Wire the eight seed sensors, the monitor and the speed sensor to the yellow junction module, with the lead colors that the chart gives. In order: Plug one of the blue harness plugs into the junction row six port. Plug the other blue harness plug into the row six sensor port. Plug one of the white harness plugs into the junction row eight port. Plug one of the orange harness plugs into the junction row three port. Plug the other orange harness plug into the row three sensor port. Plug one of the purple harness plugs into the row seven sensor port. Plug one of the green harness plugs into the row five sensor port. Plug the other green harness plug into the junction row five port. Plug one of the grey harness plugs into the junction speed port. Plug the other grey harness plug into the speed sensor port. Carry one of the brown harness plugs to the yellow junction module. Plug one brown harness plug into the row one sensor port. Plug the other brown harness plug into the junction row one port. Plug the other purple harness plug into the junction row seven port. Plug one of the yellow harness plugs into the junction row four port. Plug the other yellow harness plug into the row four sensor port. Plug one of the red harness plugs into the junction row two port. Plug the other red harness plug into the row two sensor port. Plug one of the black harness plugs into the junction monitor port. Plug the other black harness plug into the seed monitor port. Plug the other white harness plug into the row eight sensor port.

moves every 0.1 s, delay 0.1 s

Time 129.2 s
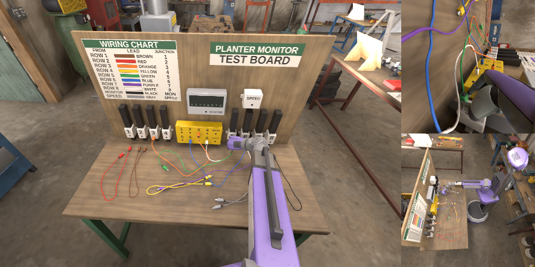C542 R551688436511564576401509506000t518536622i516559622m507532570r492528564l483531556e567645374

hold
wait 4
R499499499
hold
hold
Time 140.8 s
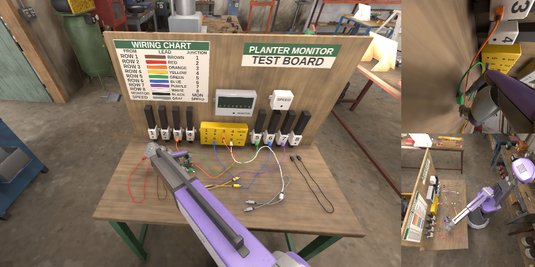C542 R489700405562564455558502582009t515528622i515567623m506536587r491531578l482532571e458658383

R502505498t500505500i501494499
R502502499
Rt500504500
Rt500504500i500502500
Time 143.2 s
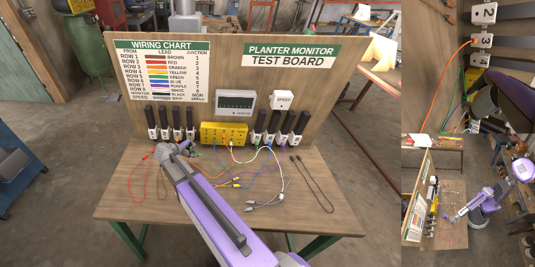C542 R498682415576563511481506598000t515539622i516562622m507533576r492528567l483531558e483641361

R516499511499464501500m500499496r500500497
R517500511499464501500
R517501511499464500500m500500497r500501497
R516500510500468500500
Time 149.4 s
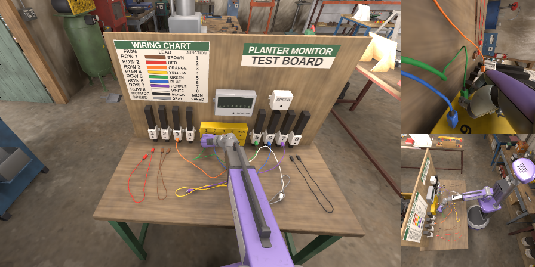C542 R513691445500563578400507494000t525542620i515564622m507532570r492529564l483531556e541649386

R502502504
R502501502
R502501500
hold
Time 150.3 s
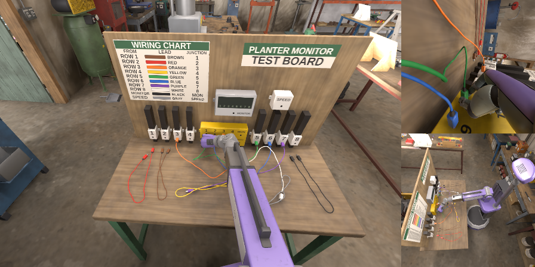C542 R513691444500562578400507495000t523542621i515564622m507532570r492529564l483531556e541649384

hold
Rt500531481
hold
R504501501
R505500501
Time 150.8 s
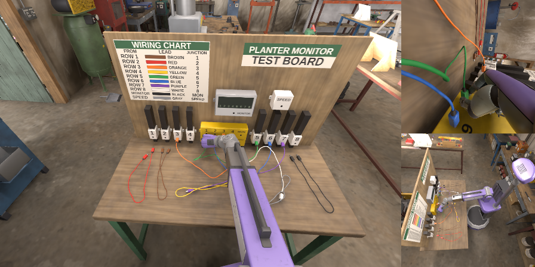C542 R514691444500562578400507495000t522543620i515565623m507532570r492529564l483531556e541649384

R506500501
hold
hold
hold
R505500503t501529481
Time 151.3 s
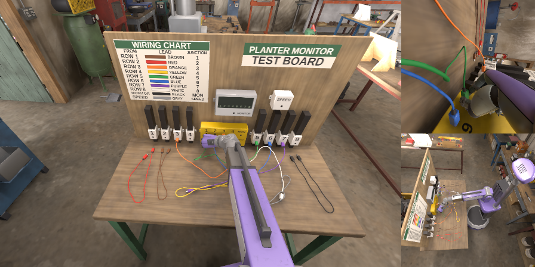C542 R514691444500562578400507495000t522544620i515566623m507532570r492529564l483531556e542649384

R505500506
R505500507500501498500
R505501508500501497500
R505501509501501495500
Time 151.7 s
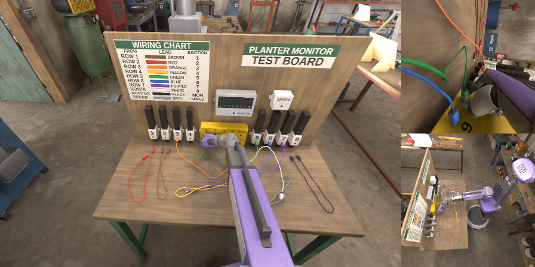C542 R514691445501563578401509494000t523544620i515566623m507532570r492529564l483531556e542648386

R505501509501501494500t498529482i508460483
R504501509500501492500
R504501508500502492500
R505501508500502494500
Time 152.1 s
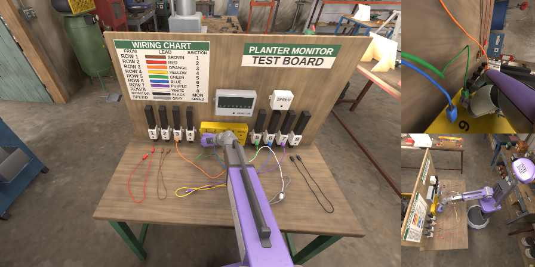C542 R514690446505563578402517493000t523545620i515566623m507532570r492529564l483531556e540647387

hold
hold
R503501504t498522487i506468489r500500499
R502501501t499508496i502489498
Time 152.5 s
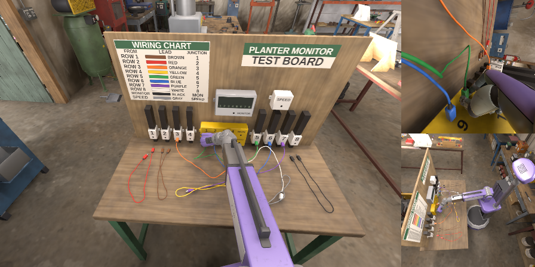C542 R514690446507563577402520494000t523545620i515567623m507532570r492529564l483531556e538646387

R501501501t500500499i500501500r499500500l499500500
Rt500499500r499500500l500500499
R502500501i500499500r500500499l501500500
R501498498t500499500i500499500r501500500l501500500
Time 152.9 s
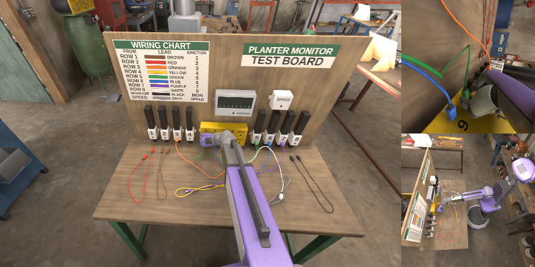C542 R514690446508562578402520495000t524543620i515570623m507532570r492529564l482531556e537646386

R500490484t500497500i500502500
R499480470t497490501i500505500m500500503r500500503l500500502
R499469468t495484502i501508500m500501507r499500503l500500508
R499464476t494486502i500504500m500500509r499501509l500499509
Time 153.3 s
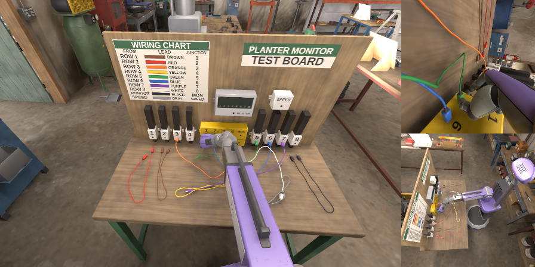C542 R514685438509562578402520495000t522537621i515573623m507532572r493529566l483531557e537642379

R500475488t495490501i500500499m500503510l500501507
Rt496495500i499497500l500501504
Ri500497500m500502505r500501503l500501502
Ri500497500m499501503r500501503l500501502
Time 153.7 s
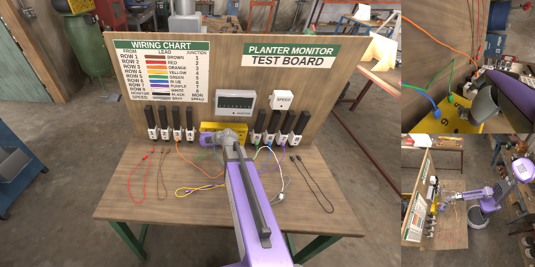C542 R513677433509562578402520495015t516525622i515574623m507535583r492530574l482531565e536634373

Ri500497500m499501503l500501502 B499501500
Rm500501503r499501503l500501505 B494505500
Ri500498500m500501502 B484513500
Ri500499500 B472522500
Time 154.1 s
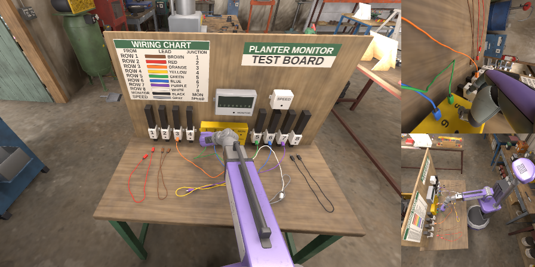C542 R513678433509562578402520495014t515524622i515571623m506536586r491531578l482532569e536634372

B463530500
B457535501
B454537501
R500499500 B455536500
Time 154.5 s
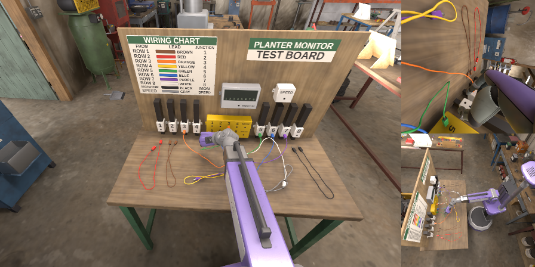C542 R513677433509562578402520495014t515524622i515571623m506536587r491531579l482532570e538634375

B460532500
B468526500
B478518500
B490508500
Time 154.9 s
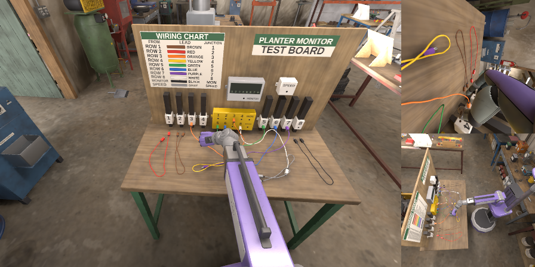C542 R514676434509562578402521495014t515524622i515571623m506536587r491531579l482532570e537634374

hold
hold
hold
hold
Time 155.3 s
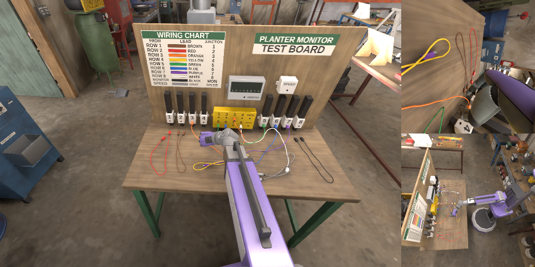C542 R513677433509562578402520495014t515524622i515571623m506536587r491531579l482532570e536634373

hold
hold
R508500495496505501500
R518500489491511501500
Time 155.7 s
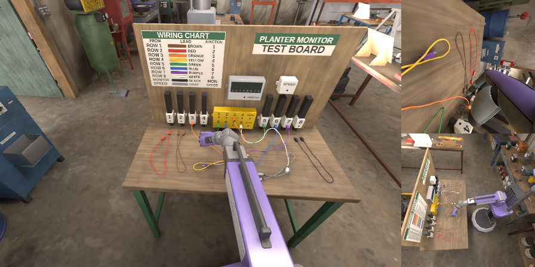C542 R513677433509563577402520496014t515524622i515571623m506536587r491532579l482532570e536634373

R531501482483520503500
R542501476477527506500
R549502473475531508500
R551503473475531510500
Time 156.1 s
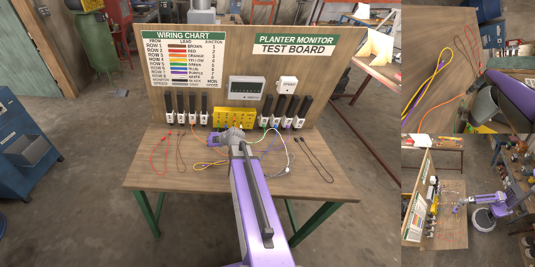C542 R528678424525581553404516521014t515524622i515571623m506536587r491532579l482532570e541630370

R552503473476531513500
R553504473477530515500
R553504473478530517500
R554505472480529519500
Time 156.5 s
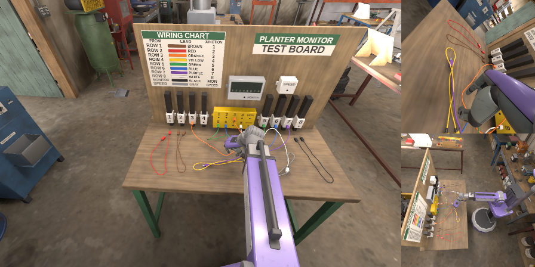C542 R552681410518598508421510560014t515524622i515571623m506536587r491532579l482532570e562627368

R555505471482529521500
R555505471484529522500
R555506470486528523500
R555507469489528525500
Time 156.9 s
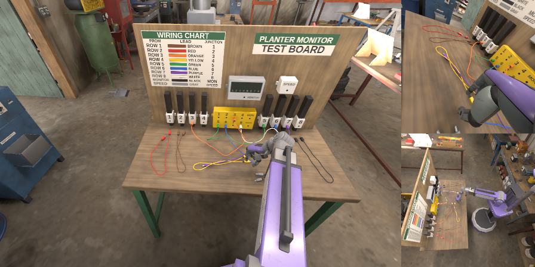C542 R570683399489598486445506583014t515524622i515571623m506536587r491532579l482532570e581630363

R555512469492527525500
R551517471494525524500
R532519481496515515500
R512516493498506506500
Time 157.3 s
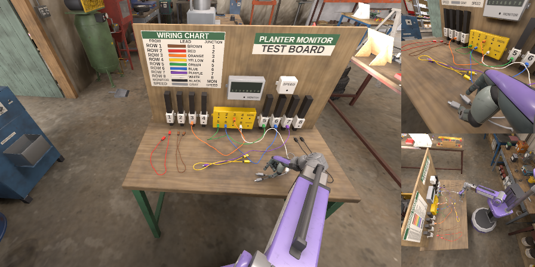C542 R591689386449585487479502598014t515524622i515571623m506536587r491532579l482532570e609643347

R501510499
R500503500500500499500
R500500500
hold
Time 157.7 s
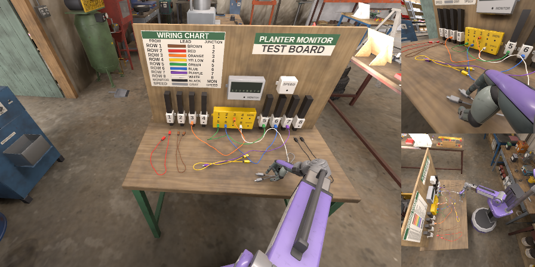C542 R591692386448585487480502598014t515524622i515571623m506536587r491532579l482532570e610645347

hold
hold
hold
R499500500
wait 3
R489506501500501500500
R480513502
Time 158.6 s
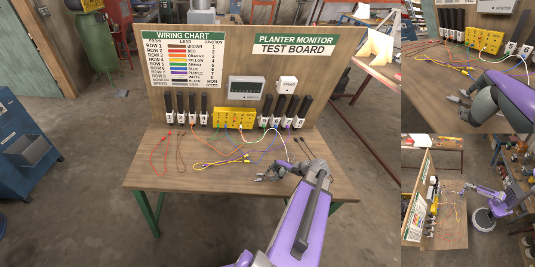C542 R591692386449585487479502598014t515524622i515571623m506536587r491532579l482532570e610645347

R478519502500501500500
R483521502500501500500
R490518501
R496512500t500501500i500497500
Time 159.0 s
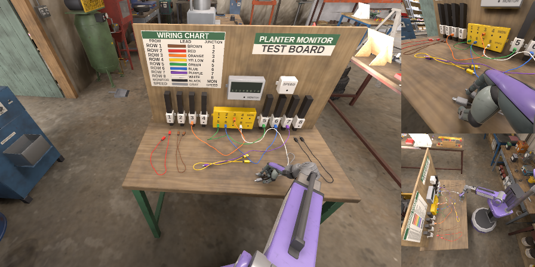C542 R583699387448585488481502598014t515524622i515571623m506536587r491532579l482532570e603651347

R499506499t500504500i501493499
R499502499
Rt499504500
R500500500t499504500i499500500
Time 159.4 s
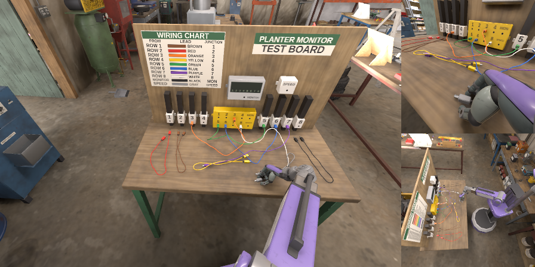C542 R582703387448585488481502598009t516527622i516565622m506536587r491532579l482532570e602654347

Ri499502500
Rt499504500
Rt499505500
hold
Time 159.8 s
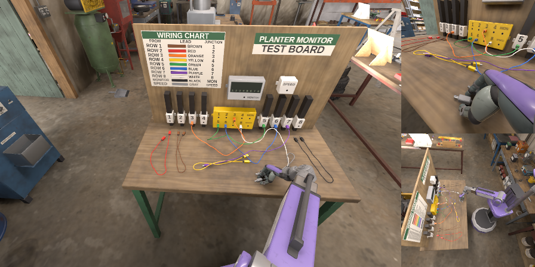C542 R582703387448585488481502598005t516531622i515565622m506536587r491532579l482532570e602654347

Rt499505500i500502501
Rt499505500
Ri500500501
Rt499505500i500496500
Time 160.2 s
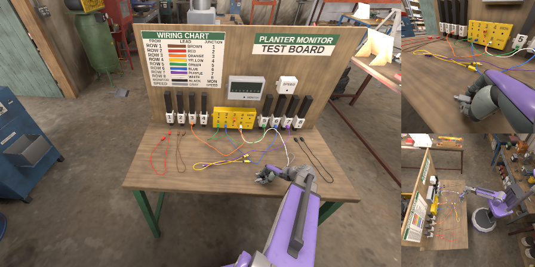C542 R582703387448585488481502598002t516535622i515568623m506536587r491532579l482532570e602654347

Rt499505499i501495499
Rt499505499i501495499
R499500500t499506497i500495499r500500499
Rt501519491i503481495m500499497r500499496l501499498
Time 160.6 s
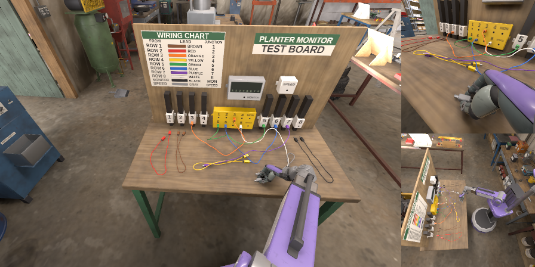C542 R582703387448585488481502598000t516537623i516564622m506536587r491532579l482532570e602654347

Rt503530483i505468488m500498496l501499496
R500499500t502523489i504475492m500498496r501499496l502499496
Rt501515494i501483496m500498496r501499496l502499496
Ri502484496m500498496r500499496l502500496
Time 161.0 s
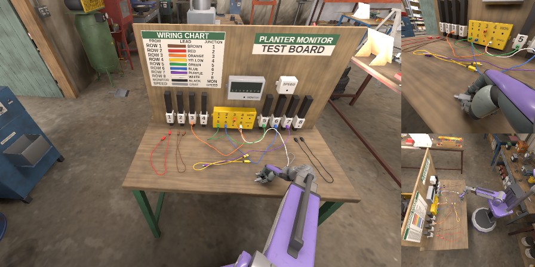C542 R582703387448585488481502598000t516539621i515563622m506535584r492531575l483531566e602654347

Rm501498496r500499496l501499496
Rt502516493m501499496r500499496l501499496
Rm500499496r500499496l500499496
R500494500m500499496r500499496
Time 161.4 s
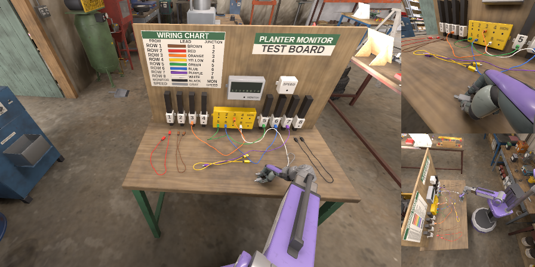C542 R582703387448585488481502598000t516538622i516562622m507533580r492529572l484530562e602654347

R500487500t502517492m500499496r500499496
R496471502500502504500i502486496m500499496r500499496l500501499
R491453506499504510500m500499496r500500496l500501499
R490441507498503514500t502518492i502485496m500500496
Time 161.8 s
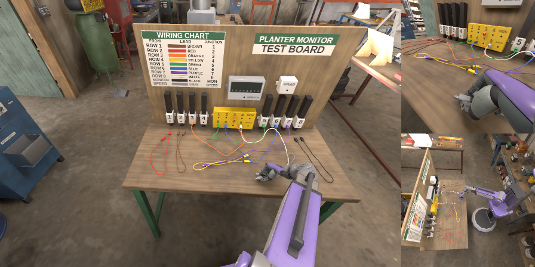C542 R582697388447584489482502598000t516538622i516562622m507532575r492528568l484530558e602650347

R492438505497501516500t503521490i503481494r500500497
R495437503497500517500t503525488i504477492m500500497r500500497
R496437503497499518500t504527486i505473490m500500498
R495437503497499518500t505530483i506469488
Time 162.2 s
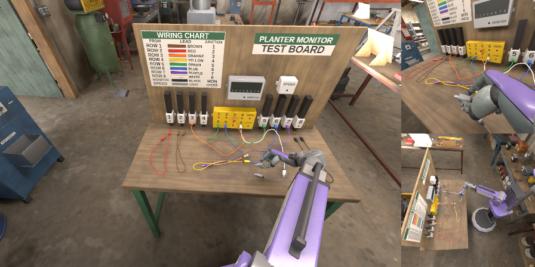C542 R578672390430571488484502599000t516539621i516563622m507532571r492528565l483531557e605635349

R495437504497499518500t505533480i507466485r500501498
R495437504497499518500i507465485
R495436503497499518500
R494437503497499517500
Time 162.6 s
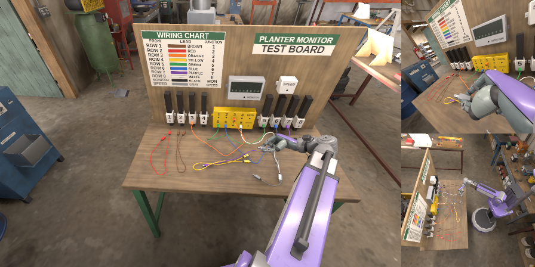C542 R575645391416552484483502598000t517540621i516563622m507532570r492529564l483531557e609621352

R494437504497500516500
R493437504497500516500
R493436504497500516500
R493437504497500516500
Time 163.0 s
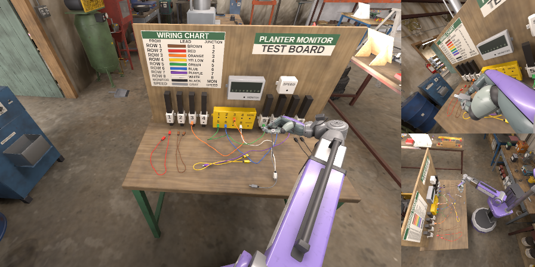C542 R572618393407532482482503598000t517540621i516563622m507532570r493529564l483531557e610608355

R493437504498501516500
R493437503498501516500
R494436503498500515500t504531481i507464484
R496436502498500513500
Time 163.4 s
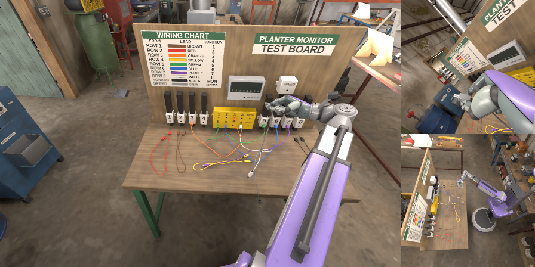C542 R569588395402509482482502598000t517540621i516563622m507532570r493529564l483531557e609591357

R498435501498500510500
R499434500498500508500
R500434500499501508500
R500435499499501508500
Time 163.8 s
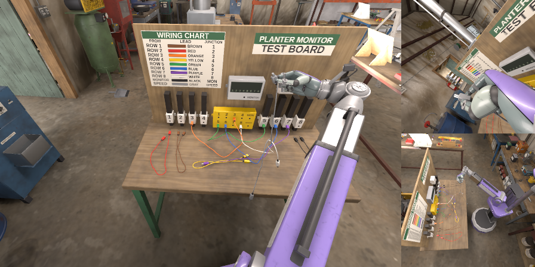C542 R568565395402497481481503598000t517540621i516563622m507532570r493529564l483531557e609577358

R500435499499500507500
R500435500499500507500
R500434500499500507500
R500444500499500507500
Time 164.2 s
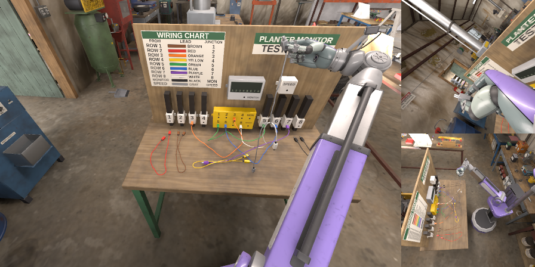C542 R568538395402489482481502598000t517540621i516563622m507532570r493529564l483531557e609558359

R500458499
R500476499500501503500
R500489499500501502500
hold
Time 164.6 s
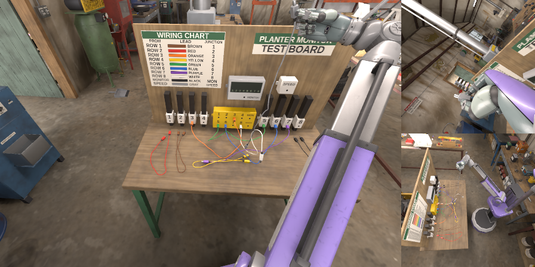C542 R568520395403483482481502598000t517540621i516563622m507532570r493529564l483531557e609545359

R500499500
Rt504531482
hold
hold
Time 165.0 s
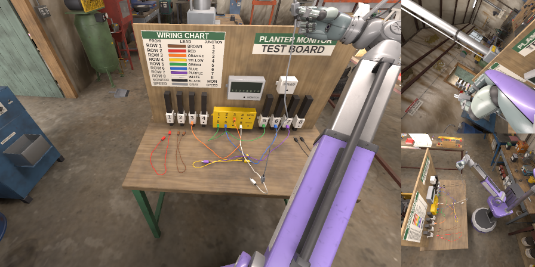C542 R568519395403482482482502598000t517540621i516563622m507532570r493529564l483531557e608545359

hold
hold
hold
hold
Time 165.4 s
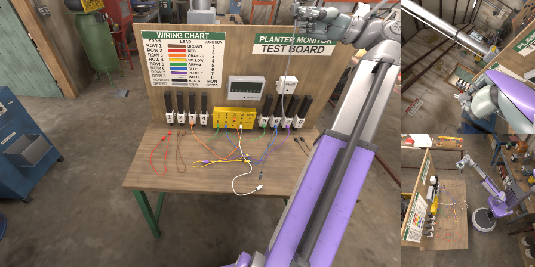C542 R568519395403482483482502598000t517540621i516563622m507532570r493529564l483531557e608545359

hold
hold
hold
hold
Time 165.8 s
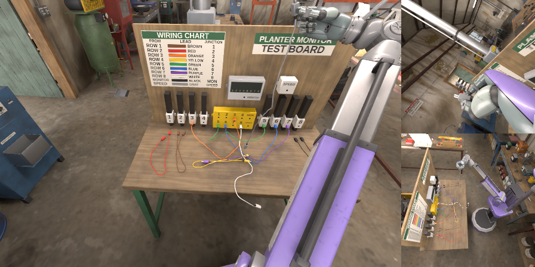C542 R568519395403482483482502598000t517540621i516563622m507532570r493529564l483531557e608545359

hold
hold
hold
hold
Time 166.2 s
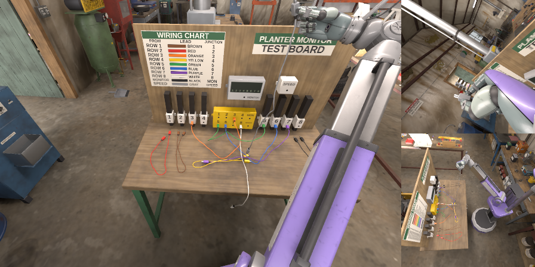C542 R568519395403482483482502598000t517540621i516563622m507532570r493529564l483531557e608545359

hold
hold
hold
hold
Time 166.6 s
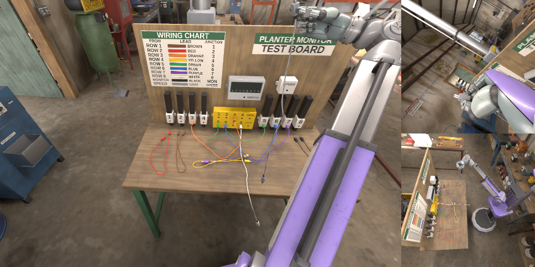C542 R568519395403482483482502598000t517540621i516563622m507532570r493529564l483531557e608545359

hold
hold
hold
Rt504530483
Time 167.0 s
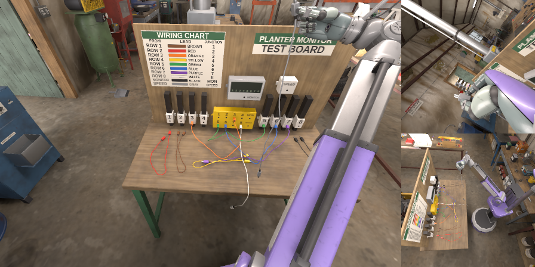C542 R568519395403482483482502598000t517540621i516563622m507532570r493529564l483531557e608545359

hold
hold
hold
hold
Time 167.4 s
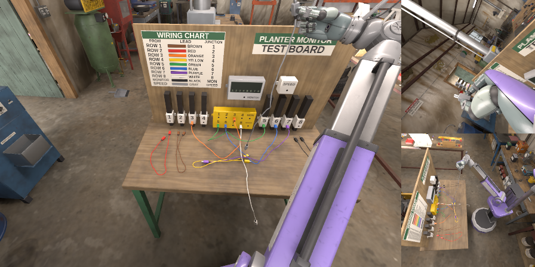C542 R568519395403482483482502598000t517539621i516563622m507532570r493529564l483531557e608545359

hold
hold
hold
hold
